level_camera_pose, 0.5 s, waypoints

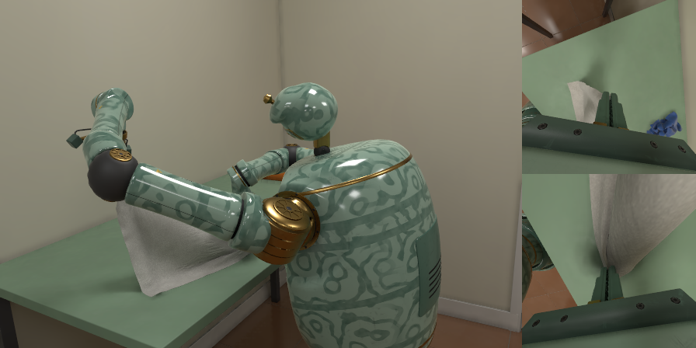R -67 522 1248, 0 100 1, -83 -1 55, 2. L -384 295 1091, -20 97 12, -38 -19 90, 2. Base. Camera 548, -1 24 97, 100 5 0
R483631562500600501417499555002 L404574523480597512462481590002 B500500500

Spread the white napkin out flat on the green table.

R483631562500600501417499555001 L393591534481597512461481590004
